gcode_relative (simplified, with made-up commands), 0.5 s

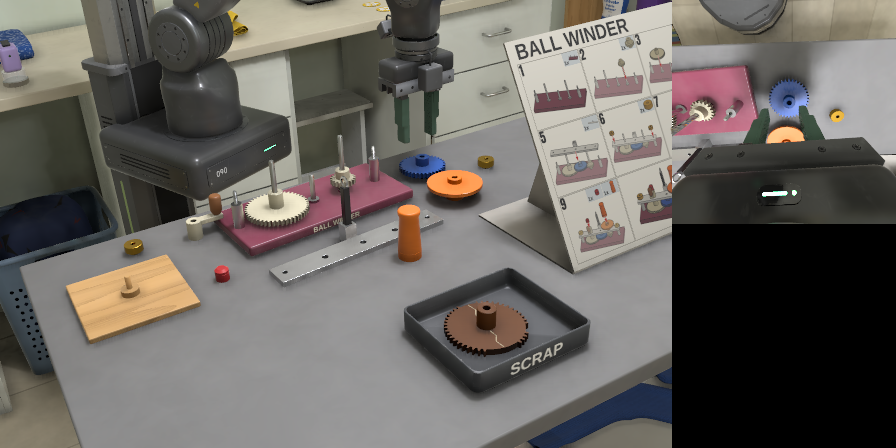R 535 37 79, 0 -1 -100, 32 95 -1, 42. Camera 1176 -895 543, -58 65 -48, 77 63 -7

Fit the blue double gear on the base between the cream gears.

G91 G1 X2.9 Y7.3 Z-23.6
